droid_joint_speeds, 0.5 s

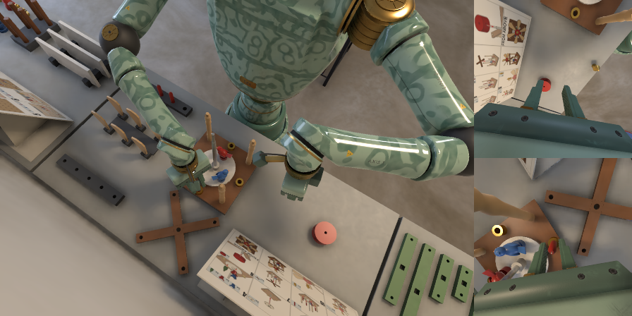R joints 76 9 -96 76 92 -72 21, 493 41 79, 9 25 -96, 94 -35 0, 24. L joints 85 58 -81 123 126 -126 28, 398 281 238, -1 16 -99, -98 -18 -2, 38. Torso joints 347. Base. Camera 642 237 832, -36 -18 -92, -54 84 5

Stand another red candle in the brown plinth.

[0.36, 0.23, 0.10, 0.28, 0.42, -0.29, 0.07, 0.78, 0.06, -0.55, 0.02, 0.20, 0.00, 0.26, 0.50, 0.63, 0.001, 0.000, 0.000, 0.000]
